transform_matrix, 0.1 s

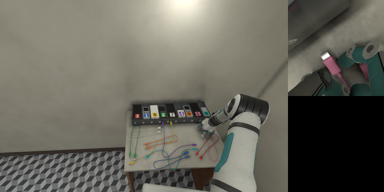R 661 -206 3, 26 8 -96, -95 -17 -28, 39, tips 0 28 100, 18 -7 136, 16 22 108, -16 22 108, -18 -6 136. Base. Camera 25 195 922, 72 8 -69, 11 -99 0
matrix: 0.183 -0.947 0.265 0.661 -0.983 -0.166 0.083 -0.206 -0.034 -0.275 -0.961 0.003; gripper: 0.039; thumb: 0.000 0.028 0.100; index: 0.018 -0.007 0.136; middle: 0.016 0.022 0.108; ring: -0.016 0.022 0.108; little: -0.018 -0.006 0.136
base: 0.000 0.000 0.000

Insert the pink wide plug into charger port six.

matrix: 0.183 -0.947 0.265 0.661 -0.983 -0.166 0.084 -0.206 -0.035 -0.275 -0.961 0.001; index: 0.012 -0.003 0.132; little: -0.011 -0.004 0.132
